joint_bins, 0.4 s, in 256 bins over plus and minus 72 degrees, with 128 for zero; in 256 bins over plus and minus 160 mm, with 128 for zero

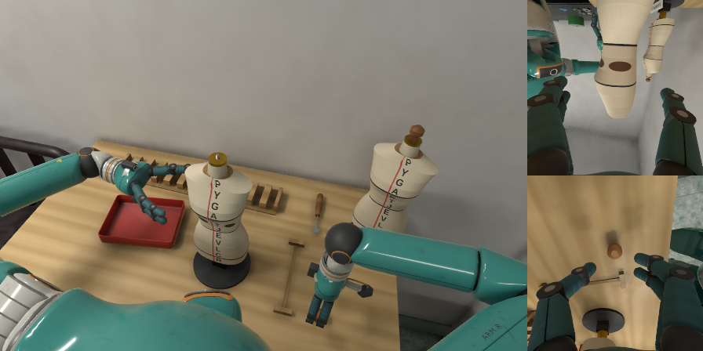R joints 92 70 -81 136 89 -77 -92, 321 -163 75, -1 3 -100, -100 4 1, 53, tips 0 -36 145, 12 34 147, -12 35 146. L joints 29 81 -21 108 -9 63 -4, 380 195 245, -4 -100 0, 100 -4 1, 126, tips 0 75 145, 12 -74 147, -12 -74 147. Torso joints 468. Base. Camera -83 -126 834, 69 19 -70, 31 -95 5

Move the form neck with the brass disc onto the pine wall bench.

140 130 142 119 163 126 118 109 128 128 128 128 128 128 128 128 128 128 128 128 128 128 128 128 255 128 128 128 128 128 128 128 128 128 128 128 128 128
